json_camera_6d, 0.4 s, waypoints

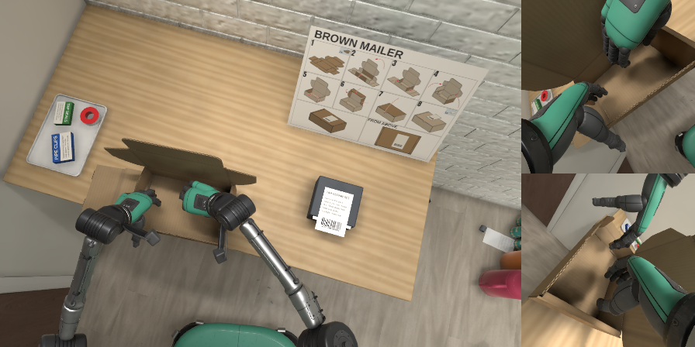R -146 79 963, 4 2 100, -98 -20 5, 45, tips 15 17 125, 21 77 126, 4 77 126, -13 77 122, -27 79 110. L -290 123 939, -9 52 85, -28 81 -52, 96, tips 15 12 123, 21 -106 124, 4 -110 124, -12 -107 122, -28 -105 102. Base. Camera 1874, 0 -25 -97
{"right": {"position": [-0.146, 0.079, 0.963], "rotation": [-0.196, 0.980, -0.013, -0.980, -0.195, 0.048], "gripper": 0.045, "thumb": [0.015, 0.017, 0.125], "index": [0.021, 0.077, 0.126], "middle": [0.004, 0.077, 0.126], "ring": [-0.013, 0.077, 0.122], "little": [-0.027, 0.079, 0.110]}, "left": {"position": [-0.290, 0.123, 0.939], "rotation": [0.957, 0.280, -0.072, -0.276, 0.807, -0.522], "gripper": 0.096, "thumb": [0.015, 0.012, 0.123], "index": [0.021, -0.106, 0.124], "middle": [0.004, -0.110, 0.124], "ring": [-0.012, -0.107, 0.122], "little": [-0.028, -0.105, 0.102]}, "base": [0.000, 0.000, 0.000]}

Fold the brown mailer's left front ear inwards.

{"right": {"position": [-0.155, 0.083, 1.020], "rotation": [-0.196, 0.980, -0.013, -0.980, -0.195, 0.048], "gripper": 0.046, "thumb": [0.015, 0.017, 0.125], "index": [0.021, 0.077, 0.126], "middle": [0.004, 0.077, 0.125], "ring": [-0.013, 0.077, 0.122], "little": [-0.027, 0.079, 0.110]}, "left": {"position": [-0.334, 0.132, 0.883], "rotation": [0.953, 0.294, -0.076, -0.294, 0.830, -0.474], "gripper": 0.096, "thumb": [0.015, 0.012, 0.123], "index": [0.021, -0.106, 0.124], "middle": [0.004, -0.106, 0.125], "ring": [-0.012, -0.107, 0.121], "little": [-0.028, -0.105, 0.102]}, "base": [0.000, 0.000, 0.000]}
